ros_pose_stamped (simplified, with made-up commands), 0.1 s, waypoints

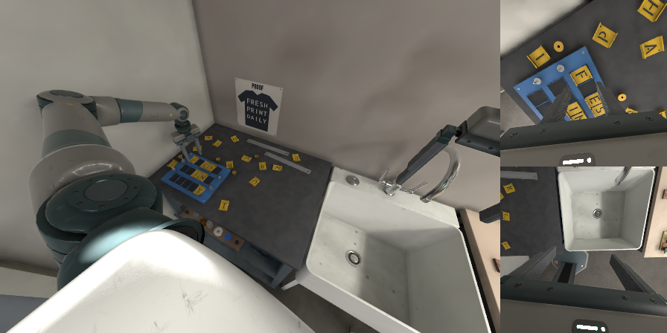R 505 -137 415, 0 0 -100, 0 -100 0, 128. L 429 703 67, 0 -1 -100, 99 -16 0, 61. Base. Head 39 48. Camera 117 52 709, 52 42 -75, 63 -78 0
right_pose: {position: {x: 0.5049, y: -0.1374, z: 0.4154}, orientation: {x: 1.000, y: 0.000, z: -0.001, w: 0.000}}
right_gripper: {position: 0.1280}
left_pose: {position: {x: 0.4294, y: 0.7031, z: 0.0670}, orientation: {x: 0.763, y: 0.647, z: -0.005, w: 0.005}}
left_gripper: {position: 0.0609}
base: {forward: 0.0000, left: 0.0000, turn_left: 0.000}
head: {pan: 0.680, tilt: 0.840}

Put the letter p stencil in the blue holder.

right_pose: {position: {x: 0.5040, y: -0.1382, z: 0.4159}, orientation: {x: 1.000, y: 0.000, z: -0.001, w: 0.000}}
left_pose: {position: {x: 0.4716, y: 0.7538, z: 0.0672}, orientation: {x: 0.835, y: 0.551, z: -0.001, w: 0.002}}
base: {forward: 0.0000, left: -0.0001, turn_left: 0.000}
head: {pan: 0.676, tilt: 0.840}
